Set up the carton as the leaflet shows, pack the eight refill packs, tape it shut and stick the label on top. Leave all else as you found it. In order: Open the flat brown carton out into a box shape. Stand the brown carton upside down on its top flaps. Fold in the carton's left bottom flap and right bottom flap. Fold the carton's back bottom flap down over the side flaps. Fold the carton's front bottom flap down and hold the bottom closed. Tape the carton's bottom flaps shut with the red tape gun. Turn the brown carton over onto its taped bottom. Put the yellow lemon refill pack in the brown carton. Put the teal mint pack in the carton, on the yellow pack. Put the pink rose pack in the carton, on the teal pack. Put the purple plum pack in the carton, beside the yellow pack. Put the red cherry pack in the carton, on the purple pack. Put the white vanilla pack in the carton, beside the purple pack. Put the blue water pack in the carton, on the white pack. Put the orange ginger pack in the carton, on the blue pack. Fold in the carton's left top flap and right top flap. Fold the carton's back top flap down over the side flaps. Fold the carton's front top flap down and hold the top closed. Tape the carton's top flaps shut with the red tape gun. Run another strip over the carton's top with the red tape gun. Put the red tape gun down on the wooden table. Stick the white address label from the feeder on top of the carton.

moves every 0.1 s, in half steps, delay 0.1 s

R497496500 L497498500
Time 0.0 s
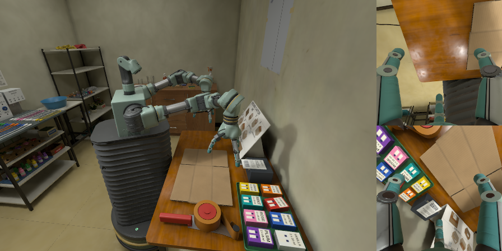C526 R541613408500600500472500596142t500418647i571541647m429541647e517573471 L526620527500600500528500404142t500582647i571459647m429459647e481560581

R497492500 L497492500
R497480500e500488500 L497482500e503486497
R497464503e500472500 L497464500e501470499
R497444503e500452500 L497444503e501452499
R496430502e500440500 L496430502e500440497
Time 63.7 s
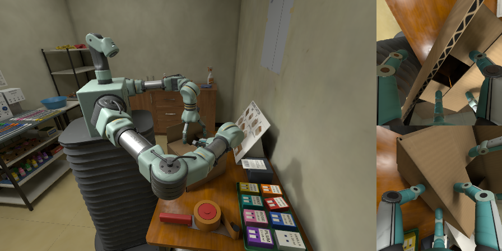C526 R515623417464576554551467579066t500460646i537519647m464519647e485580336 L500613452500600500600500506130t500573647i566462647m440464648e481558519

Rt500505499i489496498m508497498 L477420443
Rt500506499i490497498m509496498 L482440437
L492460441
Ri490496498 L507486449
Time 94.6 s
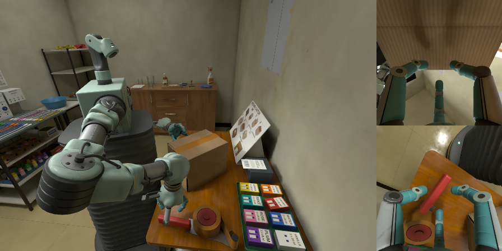C526 R478645361483598507507494600049t500469644i525515644m468519645e443558310 L490623467557494418573549547049t500533647i528483646m472484647e399638553

R568474550544420500500m490506503 L501542496
R583496563545418495500 L500562497
R590508570548420493500 L500570500
R592512572548420490500 L499562499
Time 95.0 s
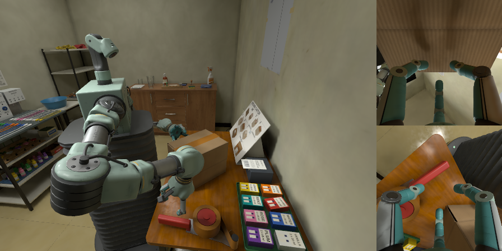C526 R487638367477595521468472591068t500457647i536521647m464521647e449561312 L491626466557494418573550547049t500533647i528483646m472484647e398639551

R593514573549422485500 L499546501
R593514573552424482500 L497530500
R593516573552426480500
R593516573554428477500
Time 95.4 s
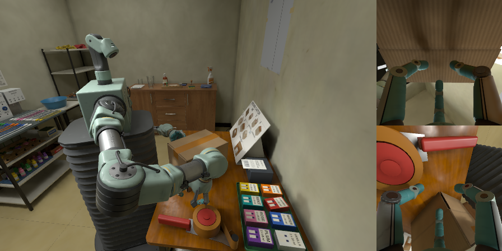C526 R502641379470589534433455559069t500457647i537521647m463521647e464571319 L491635465557493418573550547049t500533647i528483646m472484647e395643546

R593516573554428474500e589546572
R595514574554432471500
R596514576551438471500
R591514576543448474500
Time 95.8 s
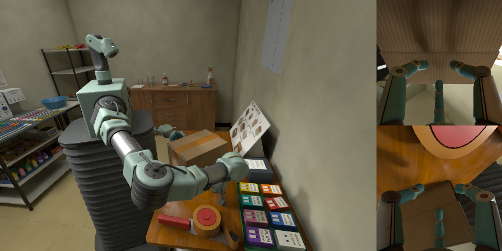C526 R517643390465581547412454514069t500457647i537521647m463521647e478579329 L491636465557493418573550547049t500533647i528483646m472484647e395643546

R576514576532462480500
R554510572521476486500
R528504561
R507500545
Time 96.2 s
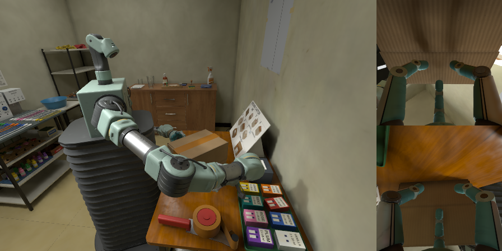C526 R531646404461575554408465482069t500457647i537521647m463521647e491585345 L491636466557494418573550547049t500533647i528483646m472484647e395643546

hold
hold
hold
hold
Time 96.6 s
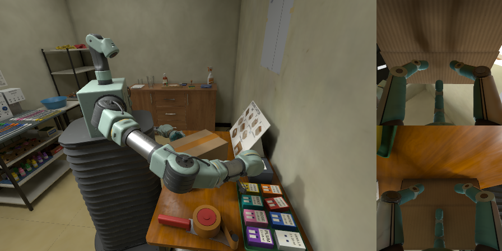C526 R531646408461574555408466481069t500457647i537521647m463521647e492586346 L491636465557494418573550547049t500533647i528483646m472484647e395643546

R493498505 L501498496
R486498509 L504498490500502500500
R481496512 L508498483
R478496515501502499500 L508498480
R479496516 L508498480
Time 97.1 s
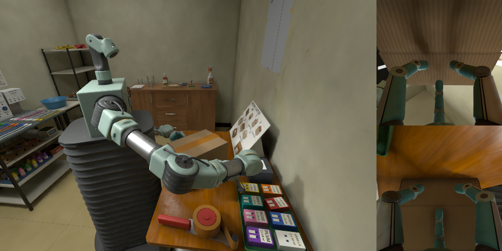C526 R530646409462574555408466481069t500457647i537521647m463521647e491586346 L492636464556493418574550546049t500533647i528483646m472484647e396643545

R482496516 L508496483
R488492513500500500500 L505490488
R492486509 L504484493
R495474509m498501500 L501472496501502496500
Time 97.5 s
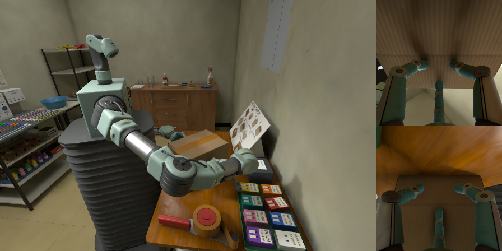C526 R528646411462574555407467482068t500457647i537521647m465521647e490586344 L493636461556494417573550546049t500533646i528483646m472484647e398643544

R496460507m495502500 L501460496505502488500
R497444509 L500446497512502475500
R499436510m492503500 L501434499517502464500
R503432511m491503501 L501430499522504452500
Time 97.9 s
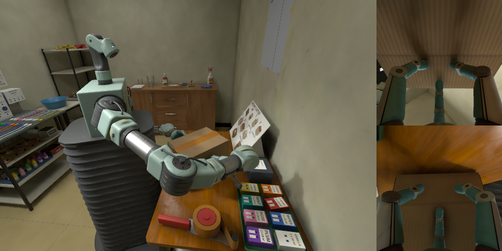C526 R528641411462574556408467482066t500457647i537521647m468520646e490584343 L494632461556494417576545547050t500533646i529483646m472484647e401642546

R505432513m491504501 L503432500525506444500
R506440514m490504501 L503442500530506438500
R506448514500502500500m489504501 L504450501533508432500
R508458515m488504501 L504462501537508428500t500501501
